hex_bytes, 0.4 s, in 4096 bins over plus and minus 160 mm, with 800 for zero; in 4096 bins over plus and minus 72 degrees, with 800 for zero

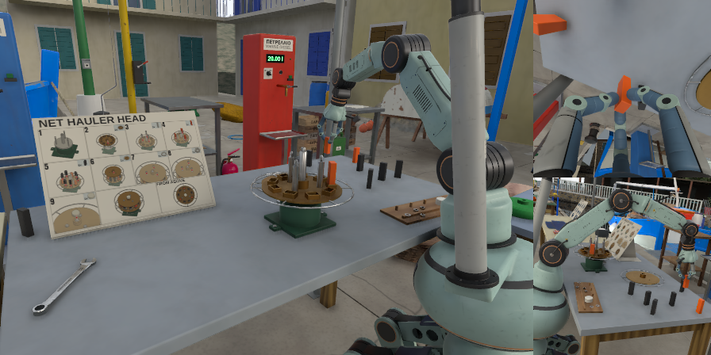R 264 283 1397, -13 97 19, -86 -2 -51, 19, tips 0 -14 143, 18 6 145, -18 7 145. Base. Camera 403, 1 31 95, 100 -2 0

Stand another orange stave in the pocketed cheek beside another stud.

A6EBE9688799808648F91800800800800800800800800800800800800
